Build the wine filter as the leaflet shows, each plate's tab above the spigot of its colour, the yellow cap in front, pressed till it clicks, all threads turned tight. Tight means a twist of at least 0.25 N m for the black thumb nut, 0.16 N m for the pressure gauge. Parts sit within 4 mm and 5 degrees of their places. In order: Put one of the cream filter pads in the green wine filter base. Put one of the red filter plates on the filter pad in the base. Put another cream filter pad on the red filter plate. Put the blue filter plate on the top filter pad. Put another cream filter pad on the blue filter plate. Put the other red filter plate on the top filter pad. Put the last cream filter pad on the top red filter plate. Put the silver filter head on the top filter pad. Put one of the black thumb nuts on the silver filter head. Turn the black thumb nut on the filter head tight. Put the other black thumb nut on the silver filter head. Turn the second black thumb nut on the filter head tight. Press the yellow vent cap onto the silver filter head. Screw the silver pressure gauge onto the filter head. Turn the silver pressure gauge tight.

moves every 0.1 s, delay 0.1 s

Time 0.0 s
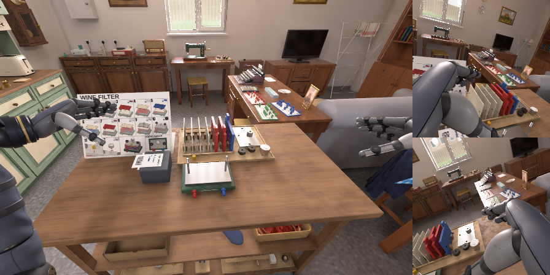C536 R596559334428548550545478587096t515488623i521606624m504606625r487607622l472604602e618610245 L434555343584548525507536407096t515512623i521394624m504394625r487393622l472396602e408612272 E491536

hold
R500499500 L500499500
R500495500e500495500 L500495500e500495500
R500490500e500490500 L500490500e500490500
R500485499e499485500 L500485499e500485499
R500481499e499482500 L500481499e500482499
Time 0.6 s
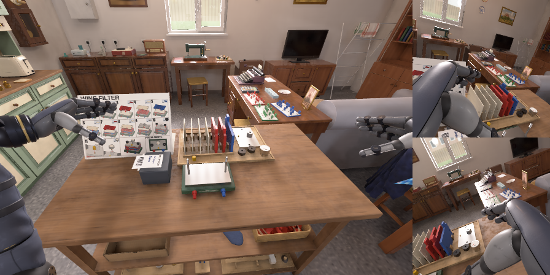C536 R596559334428548550545478587096t515488623i521606624m504606625r487607622l472604602e618609245 L434555343584548525507536407096t515512623i521394624m504394625r487393622l472396602e408611272 E491536

R500477500e501478500 L500477500e500478501
R500474500e503475502 L500474500e499476503
R500475500e503476502 L500475500e499476502
R500478500e501478501 L500478500e499478500
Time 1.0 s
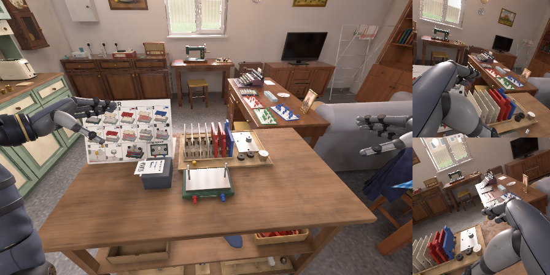C536 R596558334428548550545478587096t515488623i521606624m504606625r487607622l472604602e619608245 L434554343584548525508536407096t515512623i521394624m504394625r487393622l472396602e407610273 E491536

R500479500e500479500 L500479500e500479500
R500479500e500479500 L500479500e500479500
R500478500e500479500 L500479500e500479500
R500480500e499480500 L500480500e500480499
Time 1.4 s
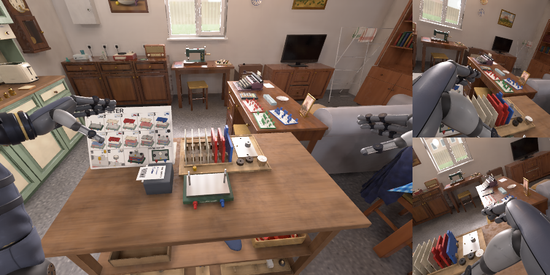C536 R597558334428548550545478587096t515488623i521606624m504606625r487607622l472604602e619607245 L434554343584548525507536407096t515512623i521394624m504394625r487393622l472396602e407610273 E491536

R500479500e500479500 L500479499e500479500
R499480500e500480499 L500479499e500480500
R499480499e500480499 L500480500e500480500
R500479499e500480500 L500480500e500480500
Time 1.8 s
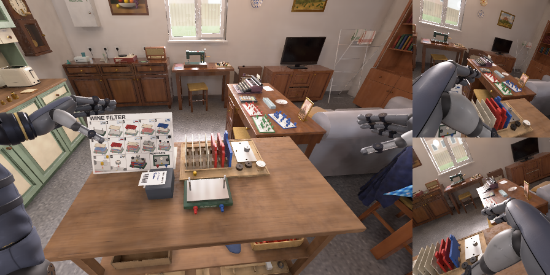C536 R596558334428548550545478587096t515488623i521606624m504606625r487607622l472604602e619608245 L434553343584548525507536407096t515512623i521394624m504394625r487393622l472396602e407610273 E491536

R500479500e500480500 L499480500e500480500
R500481500e499480500 L499480500e501480500
R500480500e499480500 L500480500e501480500
R500479500e500479500 L500479500e500479500
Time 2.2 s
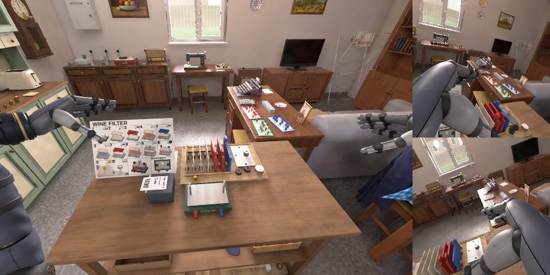C536 R596558334428548550545478587096t515488623i521606624m504606625r487607622l472604602e619608245 L434554343584548525507536407096t515512623i521394624m504394625r487393622l472396602e407610273 E491536

R500479500e500479500 L500479500e500479500
R500479500e500479500 L500478500e500479500
R500479500e499479500 L500479500e500479499
R500478500e500478500 L500478499e500478500
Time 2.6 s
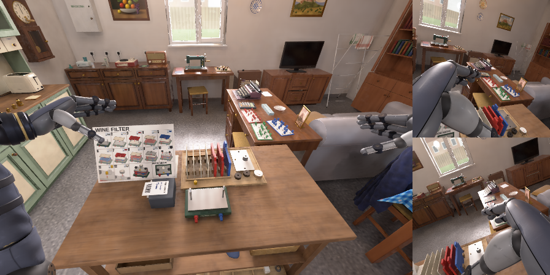C536 R596558334428548550545478587096t515488623i521606624m504606625r487607622l472604602e619608245 L434554343584548525507536407096t515512623i521394624m504394625r487393622l472396602e407610273 E491536

R500478500e500478500 L500478499e500479500
R500479499e500479500 L500479500e500479500
R500481500e499481499 L500481500e500481499
R500484500e497483498 L500485500e501483497
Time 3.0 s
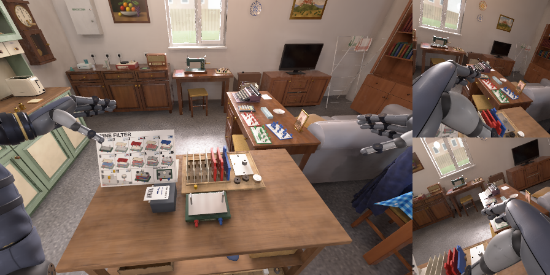C536 R596558334428548550545478587096t515488623i521606624m504606625r487607622l472604602e619608245 L434554343584548525507536407096t515512623i521394624m504394625r487393622l472396602e407610273 E491536

R500489500e497487498 L500489500e502487497
R499494500e498493498 L500494500e501493498
hold
R500499500
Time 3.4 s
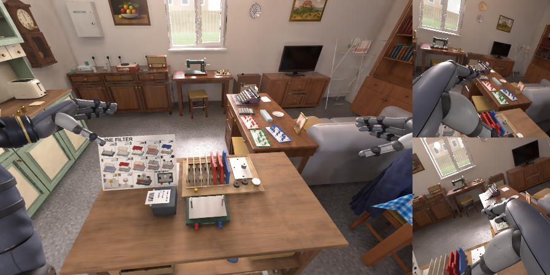C536 R596560334428548550545478587096t515488623i521606624m504606625r487607622l472604602e618610245 L434556343584548525507536407096t515512623i521394624m504394625r487393622l472396602e408612272 E491536

hold
hold
hold
B500500498
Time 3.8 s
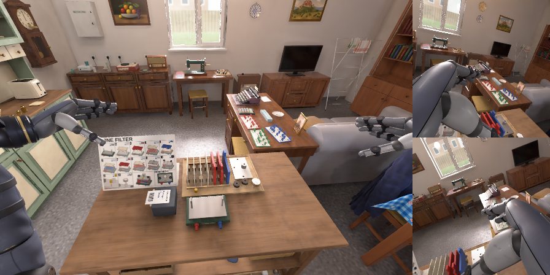C536 R596560334428548550545478587096t515488623i521606624m504606625r487607622l472604602e618610244 L434556343584548525507536407096t515512623i521394624m504394625r487393622l472396602e408612272 E491536

B501500490
L500499500 B503500478
R501500500 B505500466
R502500500 L503500501 B507500455
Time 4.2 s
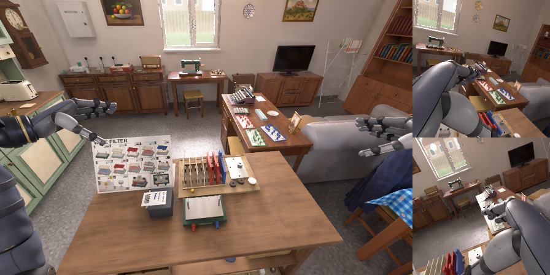C536 R597559334428548550545478587096t515488623i521606624m504606625r487607622l472604602e618610245 L434555343584548525508536407096t515512623i521394624m504394625r487393622l472396602e408612272 E491536

R502500500 B508500445
R502500500 L502500501 B509499436
B510499430
L501499500 B511499425
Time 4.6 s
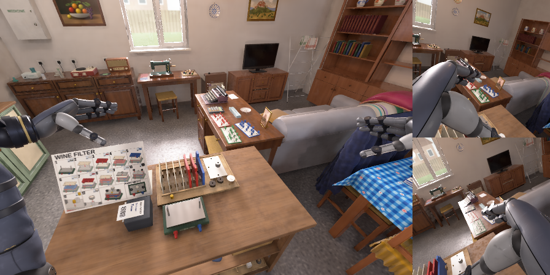C536 R597559334428548550545478587096t515488623i521606624m504606625r487607622l472604602e618610244 L435556343584548525507536407096t515512623i521394624m504394625r487393622l472396602e408612272 E491536

R501500499 B511499422
B511499421
B511499422
B511499424
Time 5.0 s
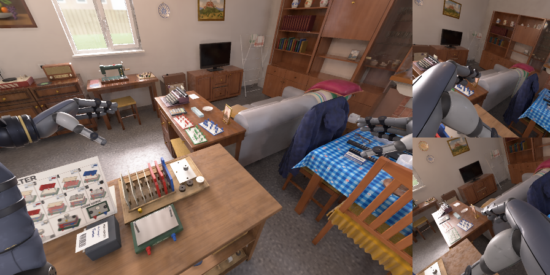C536 R597559333428548550545478587096t515488623i521606624m504606625r487607622l472604602e618610244 L435555343584548525507536407096t515512623i521394624m504394625r487393622l472396602e408612272 E491536

B511499428
B510499435
B508499444
R498499500 B506500453
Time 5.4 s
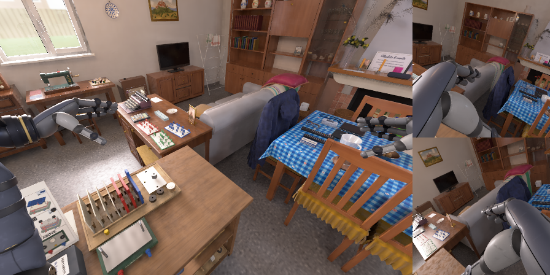C536 R597560333428548550545478587096t515488623i521606624m504606625r487607622l472604602e617610244 L435555343584549525507536407096t515512623i521394624m504394625r487393622l472396602e408612272 E491536

L499499498 B505500464
L498499498 B504500475
R499500500 B502500487
R498500501 L497500499
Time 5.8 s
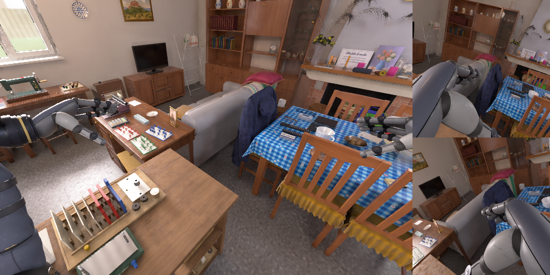C536 R597559334428548550545478587096t515488623i521606624m504606625r487607622l472604602e617610244 L434555343584549525507536407096t515512623i521394624m504394625r487393622l472396602e407612272 E491536

L498500499
hold
hold
hold
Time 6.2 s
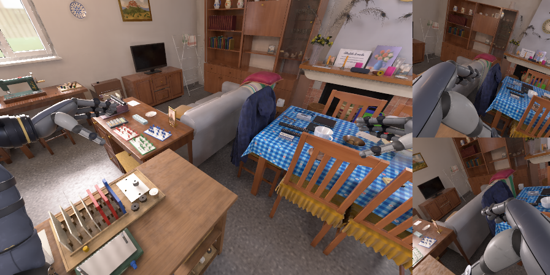C536 R596559334428548550545478587096t515488623i521606624m504606625r487607622l472604602e618610245 L434555343584548525507536407096t515512623i521394624m504394625r487393622l472396602e408612272 E491536

hold
hold
hold
E503501
E520507
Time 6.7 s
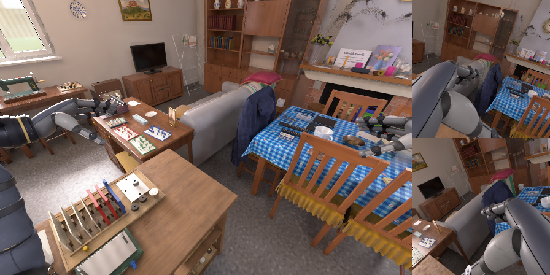C536 R597559334428548550545478587096t515488623i521606624m504606625r487607622l472604602e618610244 L434555343584548525507536407096t515512623i521394624m504394625r487393622l472396602e408612272 E491536

E551517
E585529
E612539
E624543
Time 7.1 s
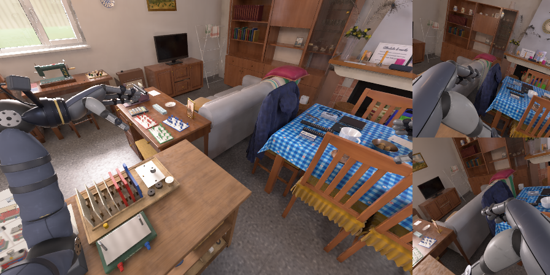C540 R618558310441548565563478574096t515488623i521606624m504606625r487607622l472604602e619608218 L462554355587548506486536408096t515512623i521394624m504394625r487393622l472396602e420610292 E504540

E618541
E594533
E559520
hold
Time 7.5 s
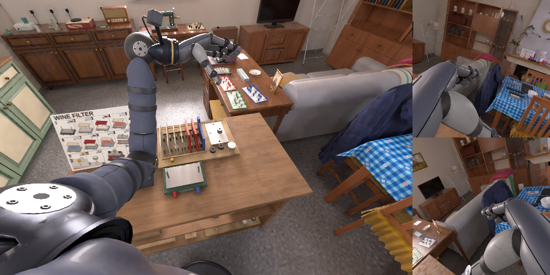C550 R643554249477548585590478537096t515488623i521606624m504606625r487607622l472604602e601605167 L525550361580548465446536424096t515512623i521394624m504394625r487393622l472396602e459607324 E531550

hold
hold
hold
hold
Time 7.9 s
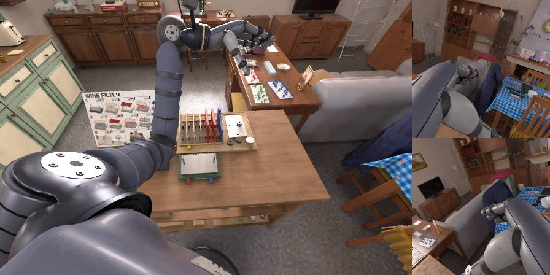C551 R644554240482548586593478531096t515488623i521606624m504606625r487607622l472604602e597604161 L533550359578548460441536428096t515512623i521394624m504394625r487393622l472396602e465606326 E535551

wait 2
Lr500502500
Li501500500m501500500r500520501l501508504
Li502500500r501552487l503537506
Lm502500500r502563458l507561486
Li502500500r502543447l506554461
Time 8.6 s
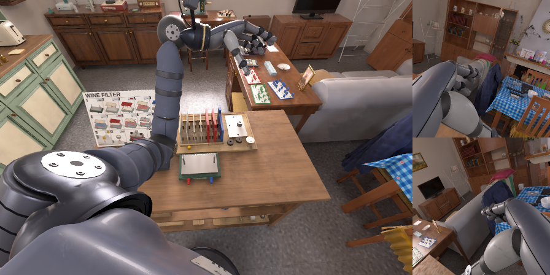C551 R644554240482548586593478531096t515488623i521606624m504606625r487607622l472604602e597604161 L533550359578548460441536428096t515512623i523395624m505394625r488445608l474434608e465606326 E535551

Lr502515460l505528455
Lr501501486l501504473
Lr500500498l500500491
L499501500t500496501i500507501m500504500r500500497l500499495
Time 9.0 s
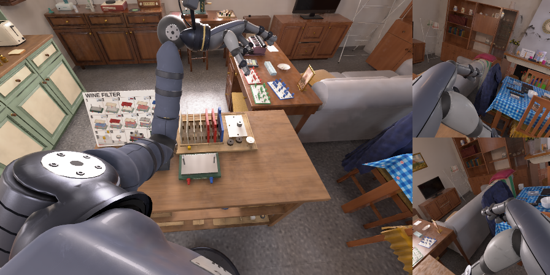C551 R644554240482548586593478531096t515488623i521606624m504606625r487607622l472604602e597604161 L533550359578548460441536428096t515512623i524395624m506394625r490460570l479461564e465606326 E535551

L497504503503501502500t500488501i500515501m500512500
L494510507506502505500t500489501i500514501m500512500
L489521515510504508500t500487500i500511500m500512500
L483533521513505511500t500488500i500511500m500512500
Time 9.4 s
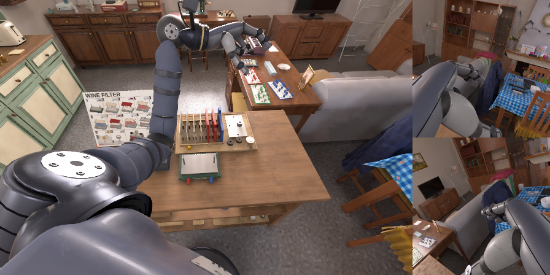C551 R644554240482548586593478531096t515488623i521606624m504606625r487607622l472604602e597604161 L530555362573557462436537433076t515500624i524410626m506407625r490460566l479461560e461605328 E535551

L479539525513505511500t500487500i500511500m500512500
L478541526513505511500t500487500i500511500m500512500
L478541525513505511500t500489500i500512500m500512500
L479541524513504510500t500490500i500512500m500512500
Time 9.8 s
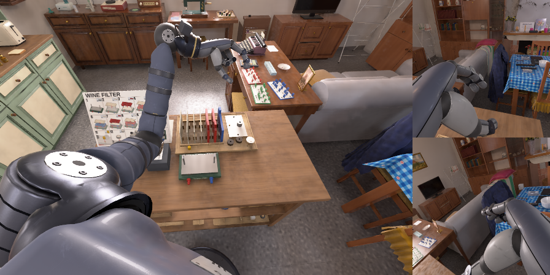C551 R644554240482548586593478531096t515488623i521606624m504606625r487607622l472604602e597604161 L521572373560574470425538445046t515484624i524424626m506422625r490460566l479461560e451605328 E535551

L479541524512504510500t500491500i500513500m500512500
L479541524512504510500t500491500i500506500m500512500e487500498
L479542524513504510500t500490500i500506500m500505500
L479542523513504510500t500497500m500505500
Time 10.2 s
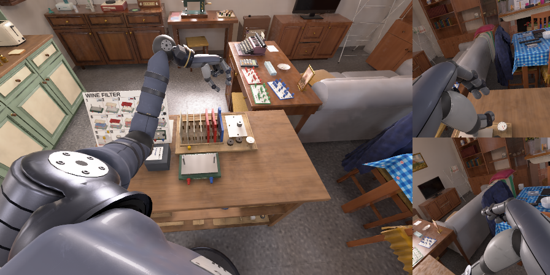C551 R644554240482548586593478531096t515488623i521606624m504606625r487607622l472604602e597604161 L511591384547586481417535457023t515473625i524436626m506436626r490460566l479461560e445606326 E535551

L479541522515504509500t500496500
L480540521517504508500t500498499i500503499m500502499
L481540519518504508500t501489497i499505498m500505498r500499498l500500498
L481539519517503508500t500498499i500501499m500502499r500499500l500500499
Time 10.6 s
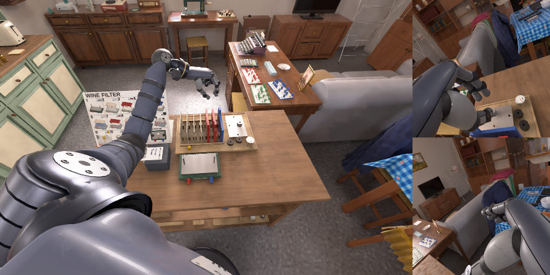C551 R644554240482548586593478531096t515488623i521606624m504606625r487607622l472604602e597604161 L502608394535594500410533470013t515468624i524440625m506439625r490460566l478461560e439607324 E535551

L480541520516503508500t500494498i499502499m500504499r500500498l500500498
L480543521515503509500t500491498i499504499m500505499r500500497l501500497
L480544521513503511500t501489497m500505498
L480545521511503512500t501493498r500500497
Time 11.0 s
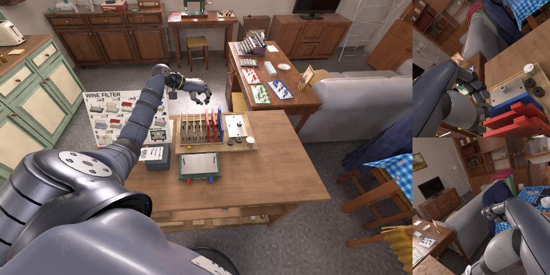C551 R644554240482548586593478531096t515488623i521606624m504606625r487607622l472604602e597604161 L493627403522596519405525481000t516458621i523445624m506444623r490460563l479461556e436608321 E535551

L481545521509503512500t499510503i501494502m500494502r500500502l500500502
L481545520507504513500r500499503l500500504
L483545519507504513500
L485545516508504512500r500500502
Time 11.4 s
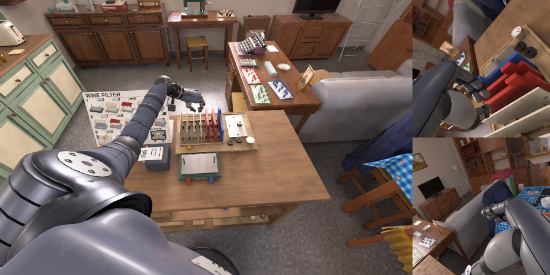C551 R644554240482548586593478531096t515488623i521606624m504606625r487607622l472604602e597604161 L484646412506596529401509488013t515467624i523439625m506439625r490459565l479461559e437607323 E535551

L489537510508503509500
L494525505507502506500
L497513502504501504500
hold
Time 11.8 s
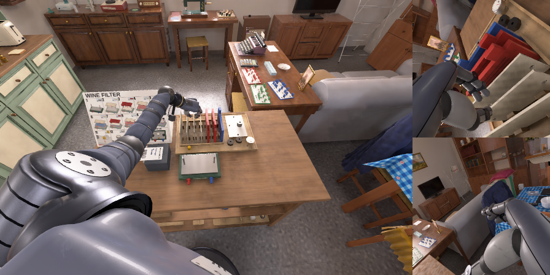C551 R644554240482548586593478531096t515488623i521606624m504606625r487607622l472604602e597604161 L481658415497593537400500492014t515468624i523439625m506439625r490460566l479461560e439607323 E535551

L500500500500500500500
hold
L501501500
L501505500
L501510501
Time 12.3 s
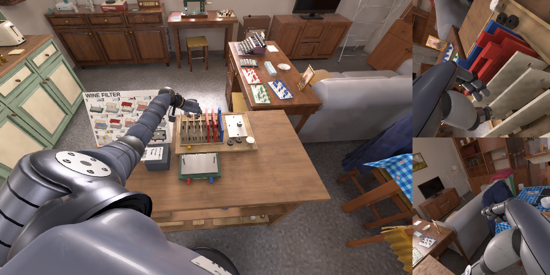C551 R644554240482548586593478531096t515488623i521606624m504606625r487607622l472604602e597604161 L481659416497593537400500492014t515468624i523439625m506439625r490460566l479461560e439607323 E535551

L500513501
L500514501
L500513500
L500511500501500499500
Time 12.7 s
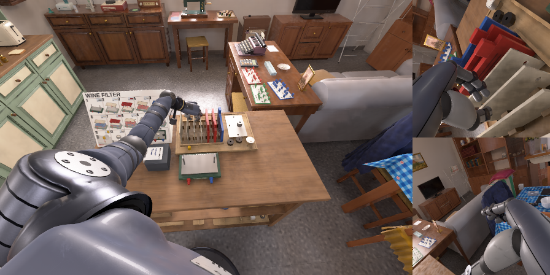C551 R644554240482548586593478531096t515488623i521606624m504606625r487607622l472604602e597604161 L481664416497593537400500492014t515468624i523439625m506439625r490460566l479461560e441608324 E535551

L500507499
L500503499500500500500
L500500500
hold
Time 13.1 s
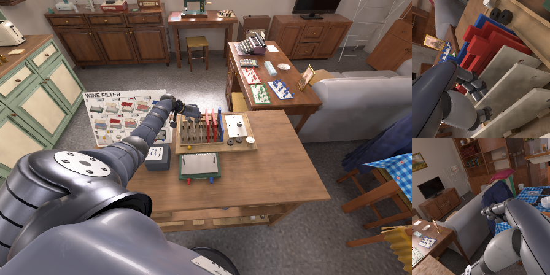C551 R644554240482548586593478531096t515488623i521606624m504606625r487607622l472604602e597604161 L481667416498593537400501492014t515468624i523439625m506439625r490460566l479461560e442608324 E535551

Lt500497500i500505500m500504500
Lt500496500
Lt500496500i500506500m500505500
Lt500496500i500506500m500505500
Lt500496500i500506500m500505500
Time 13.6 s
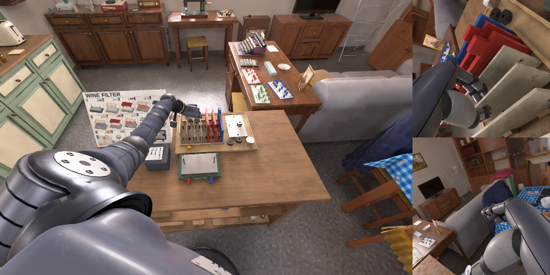C551 R644554240482548586593478531096t515488623i521606624m504606625r487607622l472604602e597604161 L481667416497593537400500492006t515464624i524444626m506443625r490460566l479461560e442608324 E535551

Lm500505500
Lt500499500m500500499
Lt501493497i499504498m500502498r500500499l500500498
Lt501487495i498507497m500504497r500500497
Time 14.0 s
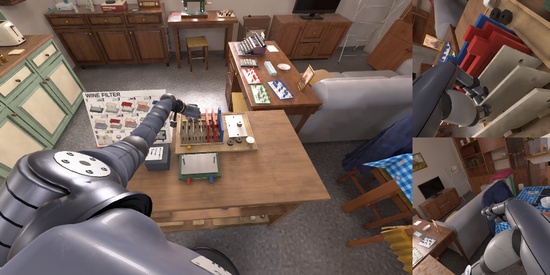C551 R644554240482548586593478531096t515488623i521606624m504606625r487607622l472604602e597604161 L481666416498593537400500492002t515464625i524447626m506446625r490460566l479461560e442608324 E535551

Lt501486495m500505498l501500497
Li498508497m500505498r500500497
Lr500500497l501499497
hold
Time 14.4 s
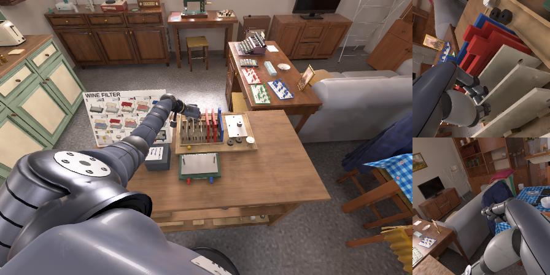C551 R644554240482548586593478531096t515488623i521606624m504606625r487607622l472604602e597604161 L481667416498593537400500492000t515462624i524447626m507447624r490460563l479461557e442608324 E535551

Lr500500497l500500498
Lr500500497l500500498
hold
Lr499499497l500500498
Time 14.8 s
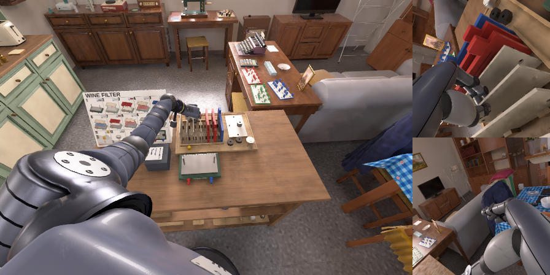C551 R644554240482548586593478531096t515488623i521606624m504606625r487607622l472604602e597604161 L481667416498593537400501492000t515462624i524448626m507447624r491460559l479460554e442608324 E535551

hold
Ll500499498
hold
L500497500t502487496r500498499
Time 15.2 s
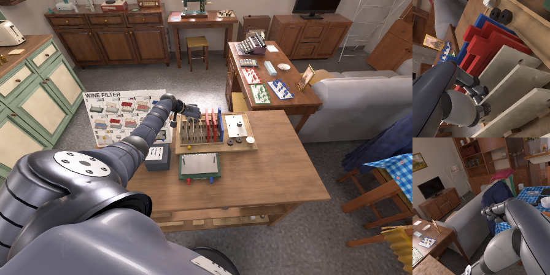C551 R644554240482548586593478531096t515488623i521606624m504606625r487607622l472604602e597604161 L481667416498593537400501492000t515462624i524448626m507447624r490459557l478459552e442608324 E535551

L500487500
L499475500
L499464500
L499457500
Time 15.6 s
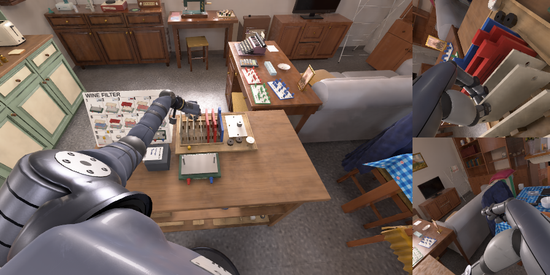C551 R644554240482548586593478531096t515488623i521606624m504606625r487607622l472604602e597604161 L481657416497593538400500492000t515462624i524448626m507447625r490457556l478459551e439607323 E535551

L500454500
L501456498501502502500
L503462494504506506500
L504470489508510509500e491498498
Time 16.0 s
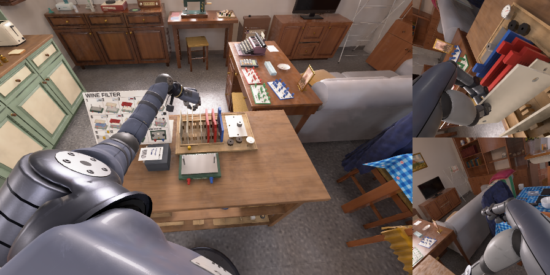C551 R644554240482548586593478531096t515488623i521606624m504606625r487607622l472604602e597604161 L481639415495591540400497496000t515462624i524448626m507447625r490457556l478459551e434604325 E535551

L505480484509512510500e489502494
L505488480509512511500
L506494478509512511500
L506497477510512511500
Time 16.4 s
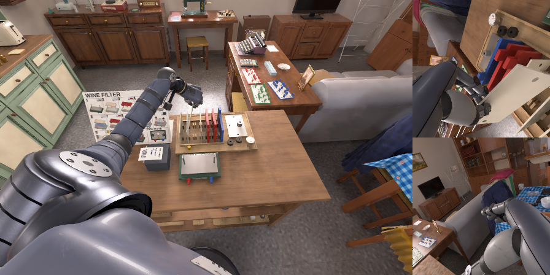C551 R644554240482548586593478531096t515488623i521606624m504606625r487607622l472604602e597604161 L483632408489583554403480512000t515462624i524448626m507447625r490457556l478459551e428605322 E535551

L506500475509512511500
L505501475509512511500
L505503474509512511500
L505504474510512511500
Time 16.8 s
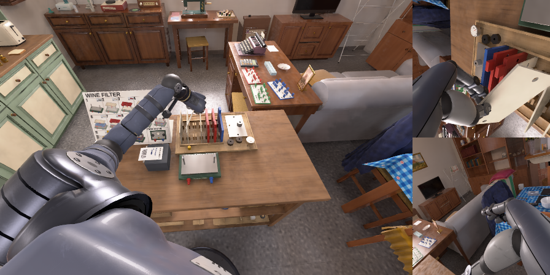C551 R644554240482548586593478531096t515488623i521606624m504606625r487607622l472604602e597604161 L486632397487573567411462524000t515462624i524448626m507447625r490457556l478459551e422606317 E535551

L504506473510512511500
L504507473509512511500
L504508473509512511500
L503509473509512511500
